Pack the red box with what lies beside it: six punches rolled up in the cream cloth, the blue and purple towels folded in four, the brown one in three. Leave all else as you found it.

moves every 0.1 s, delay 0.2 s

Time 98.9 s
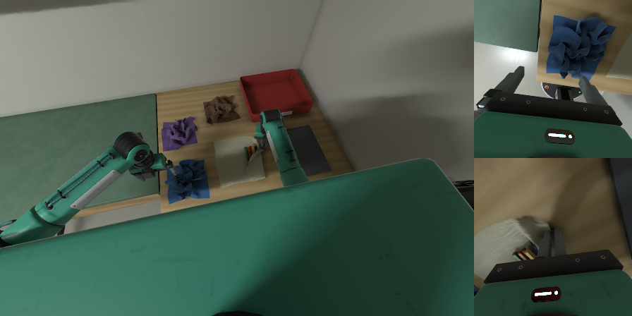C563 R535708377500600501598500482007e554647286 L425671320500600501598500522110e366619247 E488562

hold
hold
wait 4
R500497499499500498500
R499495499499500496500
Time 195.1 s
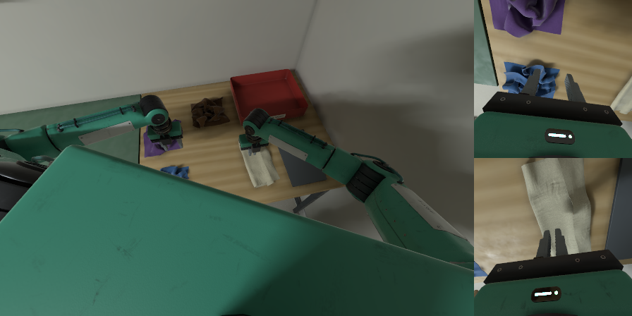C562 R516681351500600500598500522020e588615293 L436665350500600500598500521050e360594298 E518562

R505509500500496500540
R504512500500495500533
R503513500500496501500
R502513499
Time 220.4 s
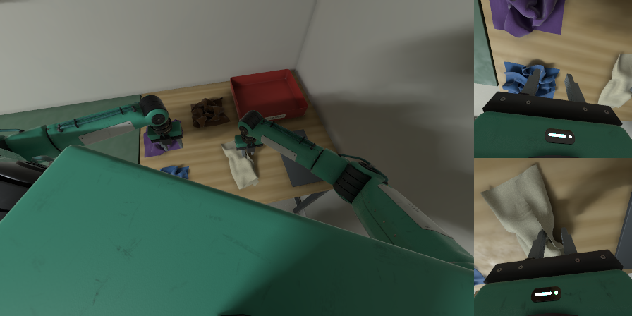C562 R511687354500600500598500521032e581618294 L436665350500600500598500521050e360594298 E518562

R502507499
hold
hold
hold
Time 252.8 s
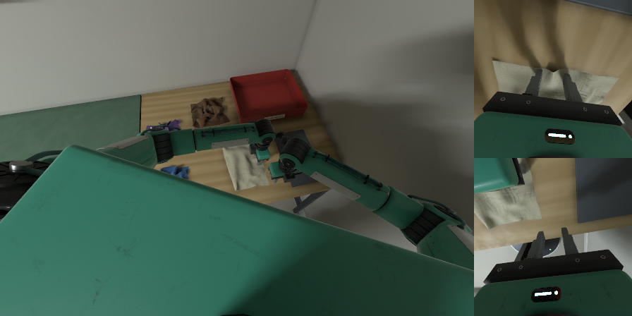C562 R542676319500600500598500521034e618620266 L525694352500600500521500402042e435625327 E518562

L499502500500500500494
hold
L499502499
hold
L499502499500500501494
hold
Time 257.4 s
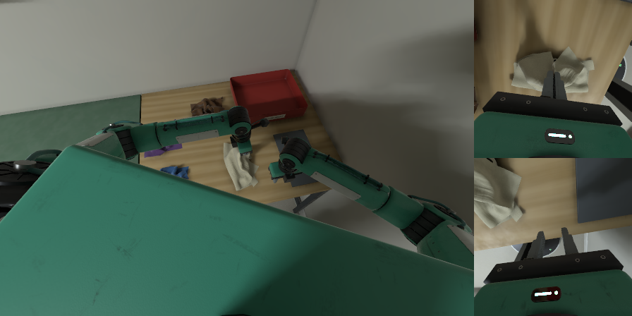C562 R542676319500600500598500521034e618620266 L508671348516599504521500402002e408619325 E518562

L467486492501500494500
L467488493501500495500
L467492492501500495500
L468494492501500495500
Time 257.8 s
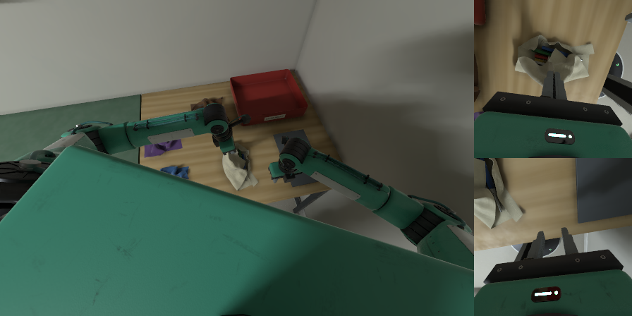C562 R542676319500600500598500521034e618620266 L495664345524597505521500402002e391613320 E518562

L468497492501500495500
L469500493501500495500
L471502493501500495500
L474504494501500496500
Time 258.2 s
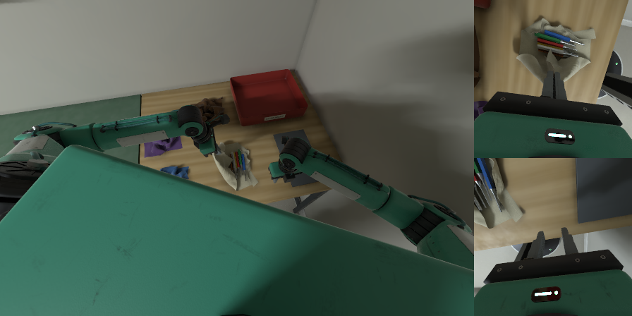C562 R542676319500600500598500521034e619620266 L482661343531595507521500402002e374604312 E518562

L477506494501500496500
L481507495501500497500
L484507495501500497500
L487506496
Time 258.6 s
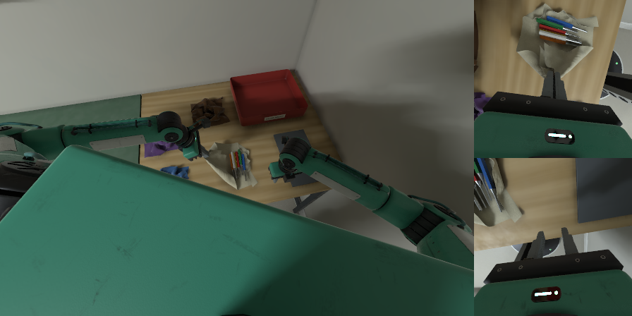C562 R542676319500600500598500521034e619620266 L469663340538592508521500402002e363594304 E518562

L492503497
hold
hold
hold
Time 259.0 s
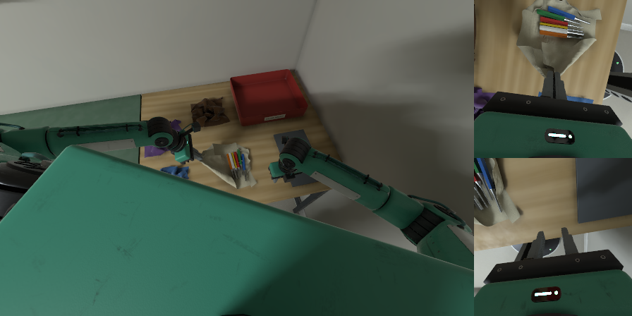C562 R542676319500600500598500521034e619620266 L464666339541591509521500402002e359589301 E518562

hold
hold
hold
hold
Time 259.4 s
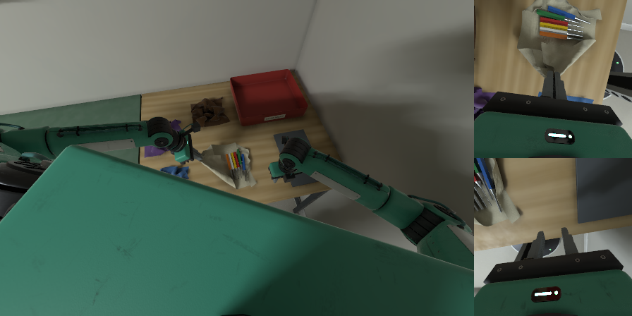C562 R542676319500600500598500521034e619620266 L464666339541591509521500402002e359589301 E518562

hold
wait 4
R496500504 L501498499500500499500
R492499510 L502497499
R488499516 L503496500501500499500
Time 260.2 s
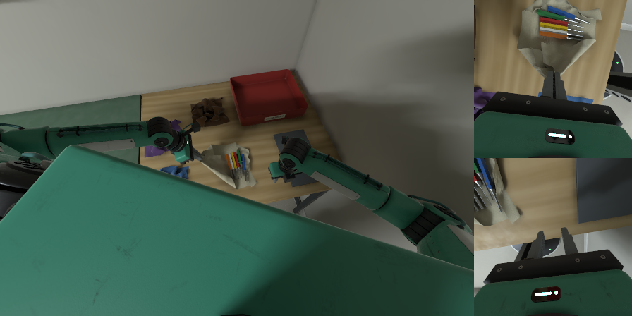C562 R542676319500600500598500521034e619620266 L464666339541591509521500402002e359589301 E518562

R485499519 L504495500501500499500
R483499521 L504495499500500498500
R481499523501500500497 L504494499500500498500
R480500524 L504494500
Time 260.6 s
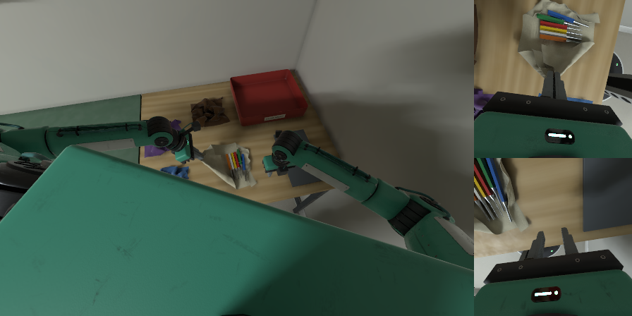C562 R536676327500600500598500521034e613621272 L465665339542590509521500402002e359589301 E518562

R479501526 L505494500501500499500
R480503526 L506494500501500498500
R480505525 L505494500501500498500
R480507524 L505494500500500498500
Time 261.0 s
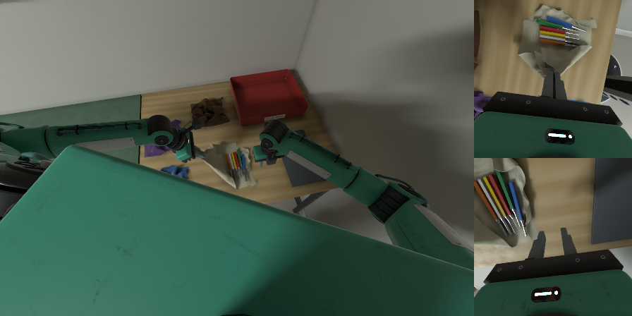C562 R527677338500600500598500521031e603621280 L467663340545589510521500402002e359589301 E518562

R481508523500500500497 L505494499500500498500
R484510519 L504494499
R487512516 L504495499501500499500
R492513511 L504495499
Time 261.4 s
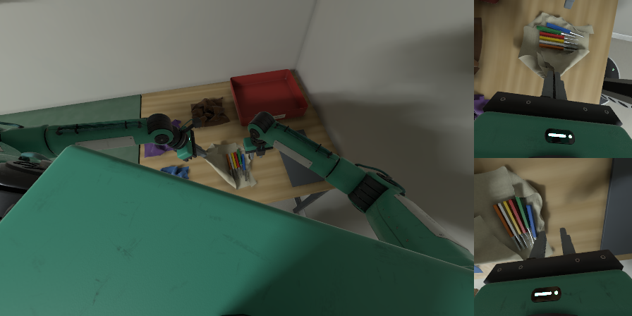C562 R519681348500600500598500521028e591621287 L469661340547588510521500402002e359589301 E518562

R494512507e489499505 L503496499500501499500
R497508502e495499503 L502497499
Re498499501
R501499499
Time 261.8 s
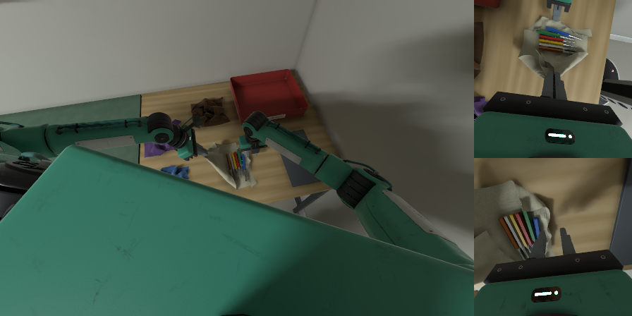C562 R515686353500600500598500521028e584620290 L470659340549587510520500402002e359589301 E518562

hold
hold
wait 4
R500501496
R499504493
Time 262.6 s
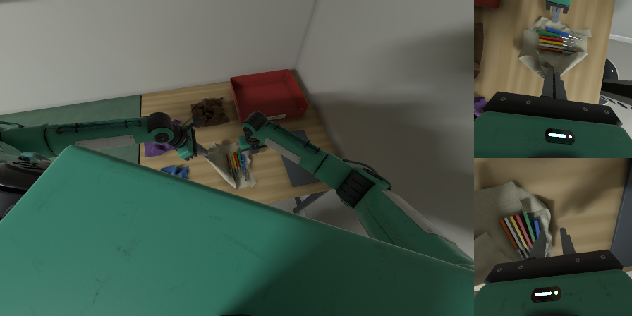C562 R515687353500600500598500521028e583620290 L470659340549587510520500402002e359589301 E518562

R499507491
R499509492
R499511494
R499512496
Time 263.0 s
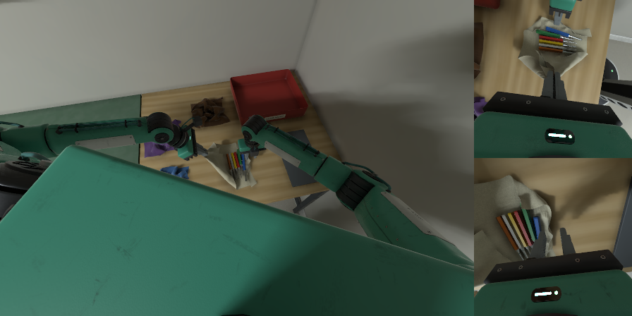C562 R515689350500600500598500521028e584621289 L470659340549587510520500402002e359589301 E518562

R500510497
R501508497
R501504498
R500501499
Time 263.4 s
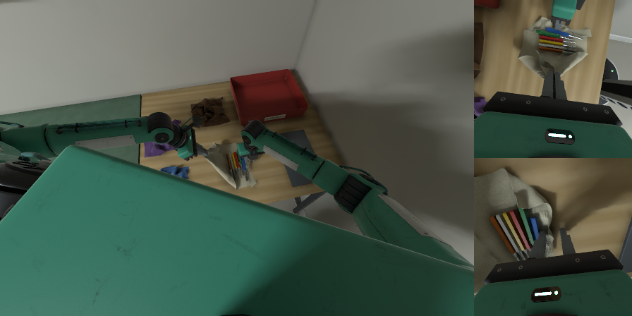C562 R514694349500600500598500521028e583623288 L470659340549587510520500402002e359589301 E518562

hold
hold
hold
hold
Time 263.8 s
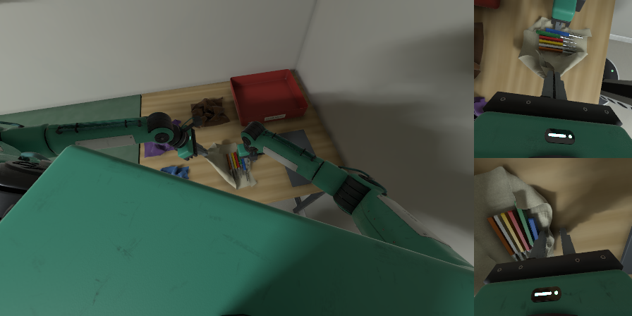C562 R514695349500600500598500521028e582624287 L470659340549587510520500402002e359589301 E518562

R500499499500500501495
R499499499500500501489
R498499498
R498499498501500500494
R498499498
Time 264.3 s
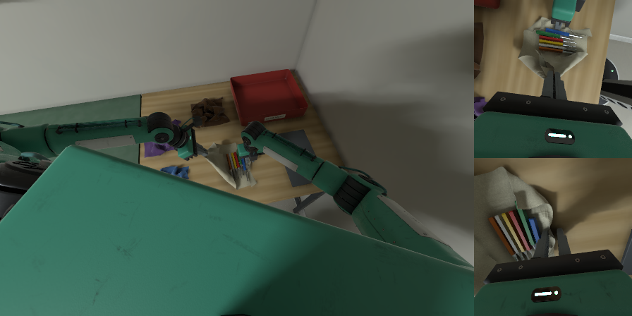C562 R514695349499600500598501521017e582624287 L470659340549587510520500402002e359589301 E518562

R499499498500500500497
R498499498
R498499499500500500495
R498499499
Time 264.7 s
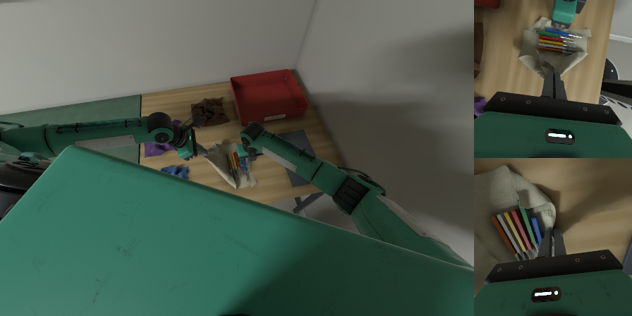C562 R513695349500600500598500521006e582624287 L470659340549587510520500402002e359589301 E518562

R498499499
hold
hold
hold
